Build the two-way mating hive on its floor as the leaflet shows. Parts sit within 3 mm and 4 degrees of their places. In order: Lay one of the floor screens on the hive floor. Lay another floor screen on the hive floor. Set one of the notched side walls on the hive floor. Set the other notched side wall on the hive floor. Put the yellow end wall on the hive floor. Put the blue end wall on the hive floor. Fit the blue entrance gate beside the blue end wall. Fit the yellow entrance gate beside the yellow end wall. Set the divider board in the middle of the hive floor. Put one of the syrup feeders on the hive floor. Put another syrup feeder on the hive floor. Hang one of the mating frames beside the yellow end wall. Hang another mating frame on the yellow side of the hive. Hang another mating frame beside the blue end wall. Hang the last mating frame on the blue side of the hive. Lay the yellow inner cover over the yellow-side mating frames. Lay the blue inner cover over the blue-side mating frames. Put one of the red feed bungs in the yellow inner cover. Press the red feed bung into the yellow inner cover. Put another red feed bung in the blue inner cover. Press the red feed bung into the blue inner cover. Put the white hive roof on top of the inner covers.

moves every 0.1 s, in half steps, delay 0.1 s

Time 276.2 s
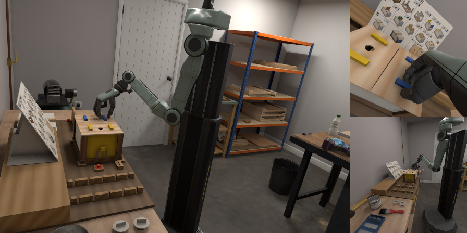C517 R416621599499600499409498459025t519534649i531578651m509578650r487549573e515606597

R500498500r500500505
R500488500i500500499r500500503
R500478500
R500476500
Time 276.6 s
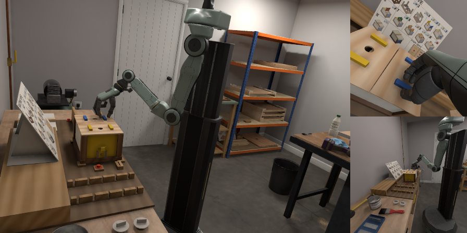C517 R416620599499600499409498459026t519533649i530578650m508578650r487549579e514606597

R500478500
R500486500
Rr500500501
hold
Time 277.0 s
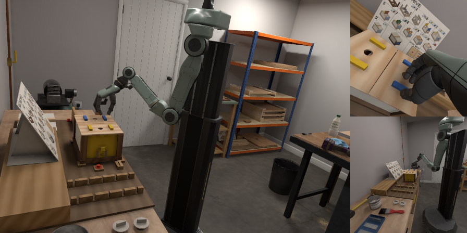C517 R416616599499600499409498459026t519533649i531578650m508578650r487549580e512606598

hold
Rt500499500i500502501
Rt500490502i499514503m499491493
Rt500473502i495527503m499478473
Rt500461499i495536499m499476454
Rt501467497i492531496m502487458
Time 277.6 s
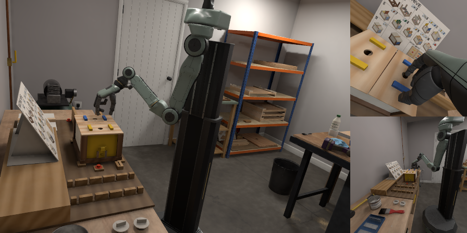C517 R416616599499600499409498459045t519515651i528600653m505560630r487549580e512606598

Rt500479496i493519495m501497474
Rm500498489
Rt500496499m500499493
Rm500500494
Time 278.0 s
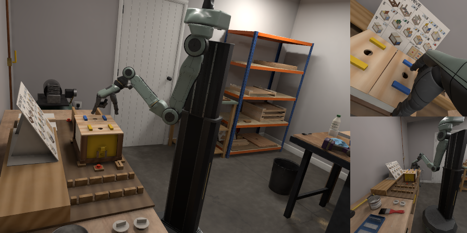C517 R416616599499600499409498459079t519488647i520621650m508551594r487549580e512606598

R501494496t500508501i500498500
R503482487502498499500t500512501i500495500
R508474469504498501500t500514501i500493500
R515476442t500511500i500496498
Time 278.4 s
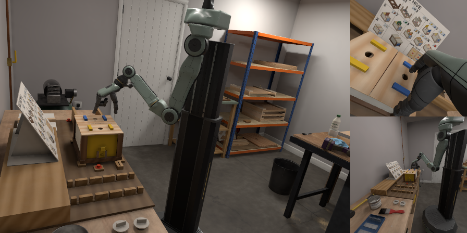C517 R416613597499600500409499459066t520497648i520613652m508552589r487549580e511606598

R523484417502500501500t500511500i500497498
R530492403504498501500t500511500i500496499
R532498396504498501500t500511500i500493500
R530506398504498501500t500511500i500490500
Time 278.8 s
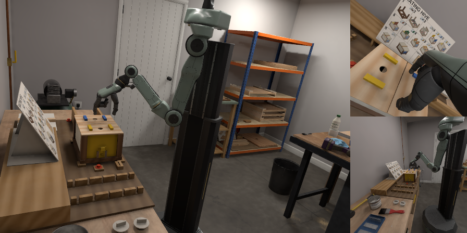C517 R422610578498600504409499458050t520511649i520607650m508552589r487549580e515607594

R527512401503498503500t500510500i500490500
R528516403503498503500t500509500i500490500
R528522403504498501500t500508500i500489500
R525532402504496501500t500508500i500489500
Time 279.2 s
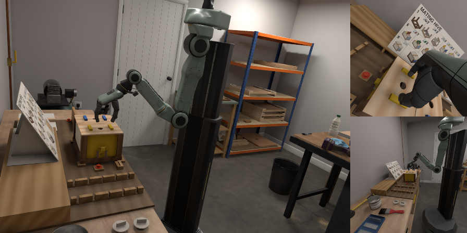C517 R428613557496600508410499457031t520523649i520594650m508552589r487549580e521607591

R519542404505496503500t500509500i500489500
R513556411505496503500t500508500i500489500
R508570423505498503500t500501499i500496499r500500499
R499586442505498503500t501508498i501490498m500501498r500500497
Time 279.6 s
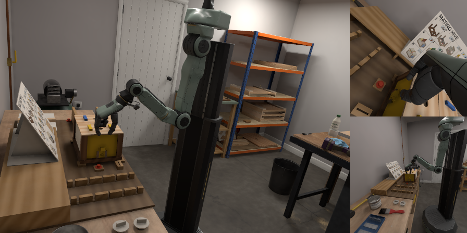C517 R432624536494599513411500455014t520533649i520581650m508552589r487549580e523607589

R492596463t500501500i500497500m500501500r500499500
R491598482501498502500i500499500r500500501
R492592494t500507498i501492498m500500498r500500498
R496572501t500500501i500501501m500500501r500500501
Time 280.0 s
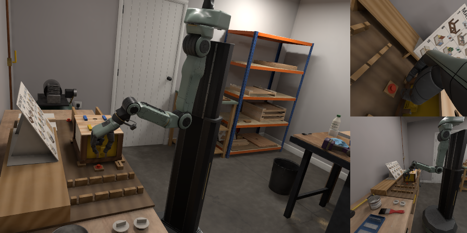C517 R431644529493598516411501454011t520535648i521577649m508553589r487548579e525607590

R499546502t500504499i500496499m500499500r500500499
R499522502t499496501i499505501m500500502r500500502
hold
hold
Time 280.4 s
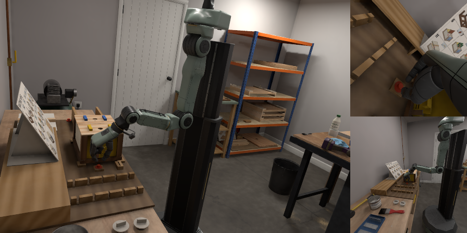C517 R431653529492598516411500454008t520537648i521575649m508552589r487548579e527608591

hold
hold
R498516501
R494530500
R496534499
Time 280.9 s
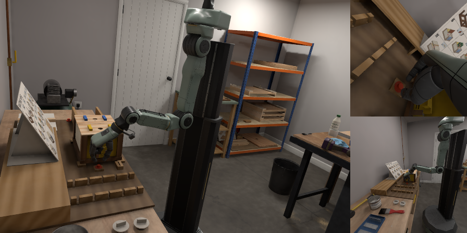C517 R430654529492599515411500454011t519535648i521577650m508553589r487548580e527608591

R498528501
R500516500
hold
hold
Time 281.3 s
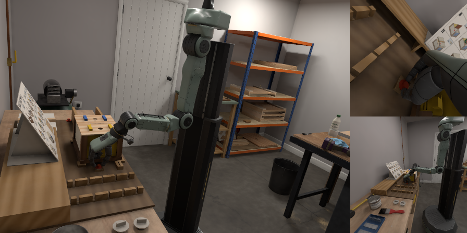C517 R430660529492599515411500454011t519535648i521577650m508553589r487548580e527608591

Rt500501500
Rt500504501i500497501
hold
Rt500504500i500495500
Rt500506500i500498500
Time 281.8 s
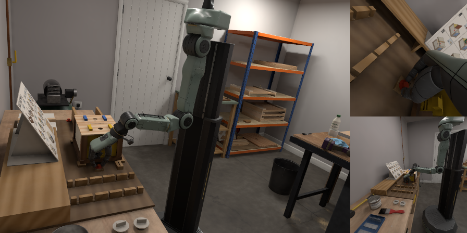C517 R430660529492599515411500454007t519538649i521576651m508553589r487548580e527608591

Rt500502499i500496499
Rt500504499i501493498m500500499r500500499
Rt501507497i502489497m500500496r500500496
Rt501507498i502490497
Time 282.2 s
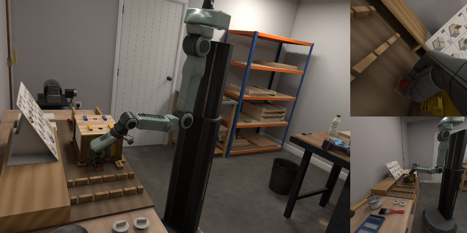C517 R430660529492599515411500454005t519540649i521576651m508553589r487548580e527608591

Rm500500496r500500496
Rt501507498m500500496r500500497
Rm500500496r500500497
Rm500500496r500500497
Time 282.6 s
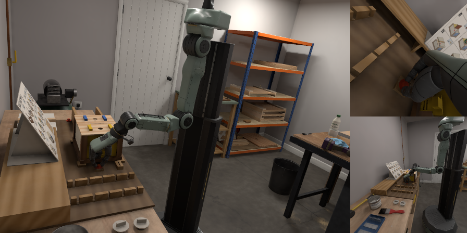C517 R430660529492599515411500454003t519540648i522573650m508553584r487548575e527608591

R500498500m500500496r500501497
R500480500
R500458500m500500497r500501497
R502432501
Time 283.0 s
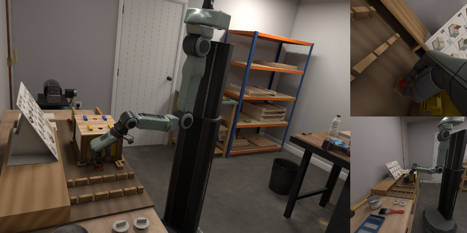C517 R430658529492599515411500454003t519540648i522573650m508553579r487549571e527608591

R502410501m500501497r500501498
R502400506
R497396513r500502499
R492396523
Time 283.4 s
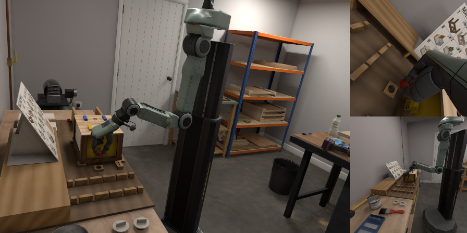C517 R430640530492599515411499454004t519540648i522573650m508554576r487550568e525607590

R489400534
R485410550
R479426566
R475450577
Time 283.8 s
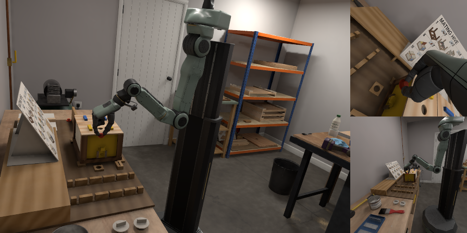C517 R428619537492599515411499454004t519540648i522573650m508554576r487552568e519607586

R477474583
R480498580
R485518568
R493526541
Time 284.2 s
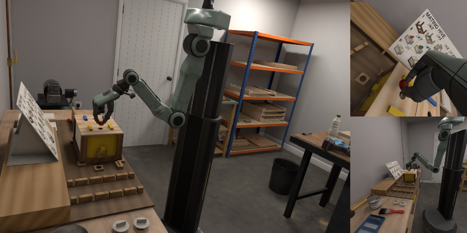C517 R423612554492599515411500454004t519540648i522573650m508554576r487552568e516607588

R498526517
R499516504
hold
hold
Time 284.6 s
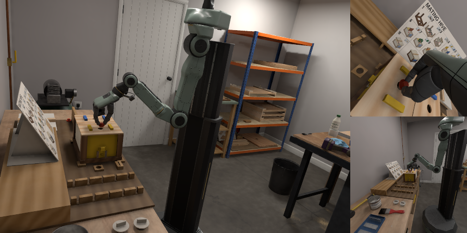C517 R422617560492599515411500454004t519540648i522573650m508554576r487552568e520607590

R498504501499500504500
R498506501498500507500
R500510500
R500512500
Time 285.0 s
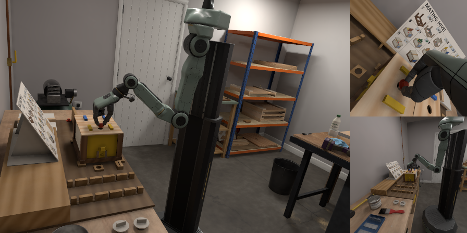C517 R421618560490598514411498454004t519540648i522573650m508554576r487552568e522607591

R500514500
R498514501
R500508500
hold
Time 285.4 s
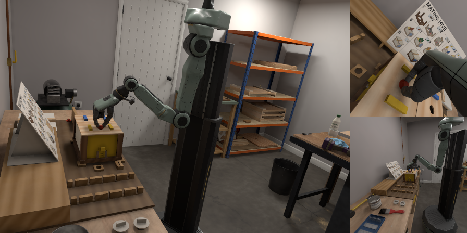C517 R421621560489598514411497454004t519540648i522573650m508554576r487552568e523607592

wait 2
R500500500t501504499i500496499
R500498500t501500500i500500501
R500496500t500499500i500501500
Rt500499500
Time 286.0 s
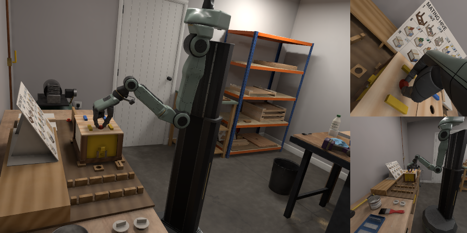C517 R421621560489598514411497454005t520540648i521574651m508554575r487552568e523607592

Rt500499500i500501499
R500496500t500499500
R502482499t500499500i500502500
R504472501t500498500i500501500m500500502r500499502
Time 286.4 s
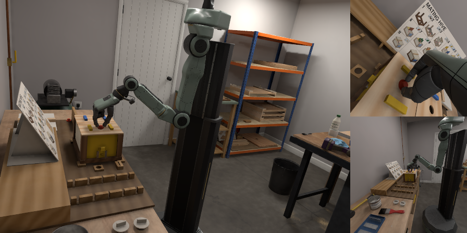C517 R421620560489598514411497454007t519538648i521575650m508554575r487552568e523607591

R514480506503502495500m500499506r500498506
R524496512506502490500i499501500r500499506
R519510509504502493500t500499500m500499509r500499507
R509518504503502495500m500500505r500499506
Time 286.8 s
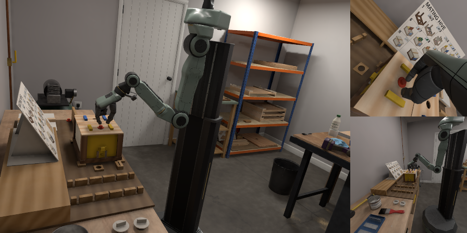C517 R425617562493598517411502455009t519537648i521577650m508553581r487550574e522607591

R502522499m500501504r500498505
R500526500m500500503
R502530501m500500503
R502534501i500501501
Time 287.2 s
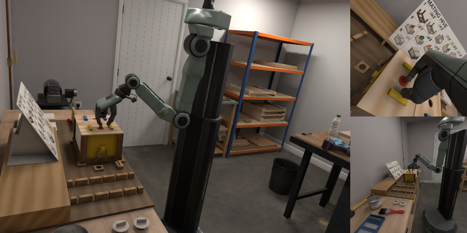C517 R425619562493598517410501455009t519536648i521575649m508553587r487548579e523607591

R504536501
R504532501
R504518501i499503502
R504502501i499504502
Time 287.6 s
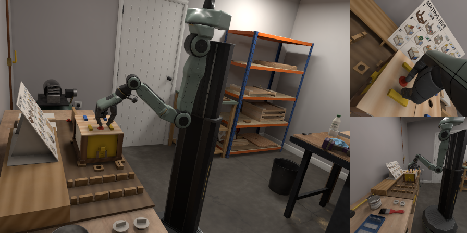C517 R425619562492598516410500456009t519536648i521575649m508553588r487548580e524607592

R502486501
R500476500
R500478500i500499499m500500501
hold
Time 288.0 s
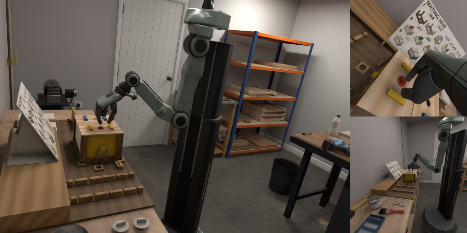C517 R426615562495598517411503455010t519536648i520578651m508553589r487548580e521607591

hold
hold
hold
hold
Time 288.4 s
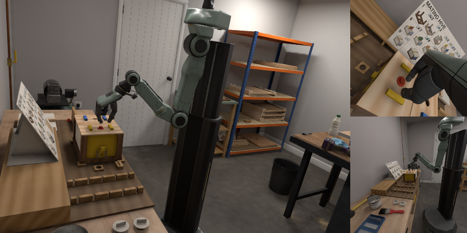C517 R426615562495598517411503455010t519536648i521577650m508553589r487548580e520607590

R501484489500496500500
R505466474498490499500
R512458445496484495500
R518458421496478493500
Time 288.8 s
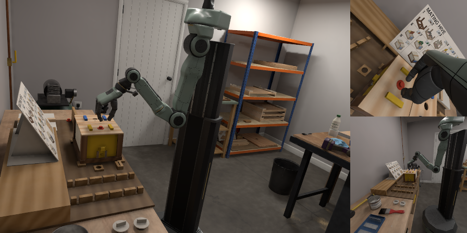C517 R427610558495599516413504451010t519536648i521577650m508553589r487548580e517607589

R520462405494474493500
R524468398494474491500
R528474397495476491500
R528476397496476493500
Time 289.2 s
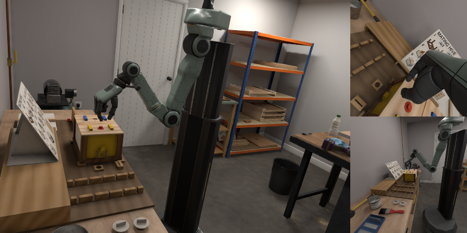C517 R432602537498599513424506435010t519536648i521577650m508553589r487548580e508605582

R528480397496478493500
R529482395495478491500
R533482394495478491500
R534482395496480493500
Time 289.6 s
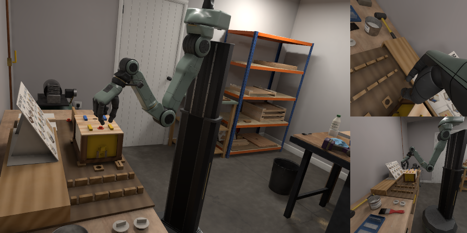C517 R439598514502599511437509423010t519536648i521577650m508553589r487548580e501601572

R536482397496482495500
R539482398496482495500
R541480400496482493500
R542478402496482493500
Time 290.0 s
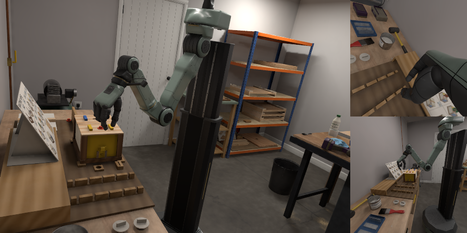C517 R447594491504599510449511415010t519536648i521577650m508553589r487548580e497596559

R544474403498482494500
R547472404498482494500
R550468408498480492500
R551466414498480492500
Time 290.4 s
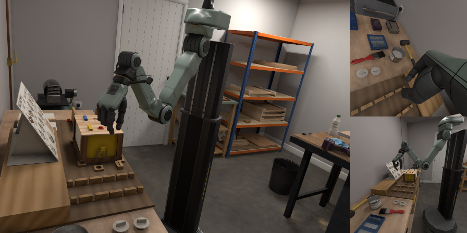C517 R458588470508599511462513408010t519536648i521577650m508553589r487548580e495589545

R548470425498480492500
R542480441498482492500
R529496461498488494500
R516510481499492496500
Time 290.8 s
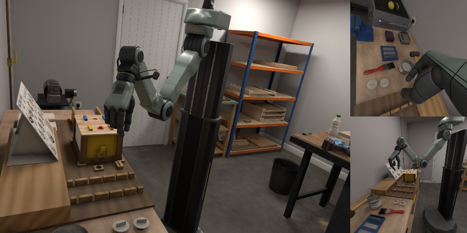C517 R468582455512599512476515404010t519536648i521577650m508553589r487548580e495581534

R507510494
hold
R498500501
hold
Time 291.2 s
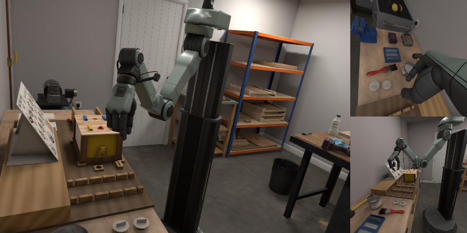C517 R470584454513598512479515403010t519536648i521577650m508553589r487548580e496580533

hold
hold
B500500502
B500500506
B500500513
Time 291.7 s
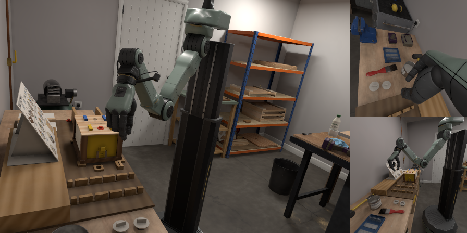C517 R470584453513598512479514403010t519536648i521577650m508553589r487548580e496581533

B500500520
B500500527
R504500499 B500500532
B500500538
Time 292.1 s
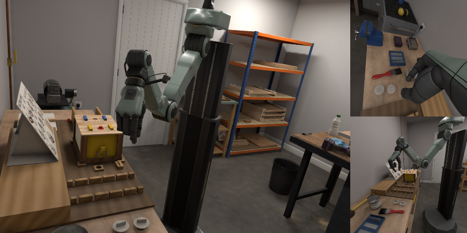C517 R481584449512598513486514402010t519536648i521577650m508553589r487548580e500581531

B500500544
B500500549
R502500499 B500500553
B500500557
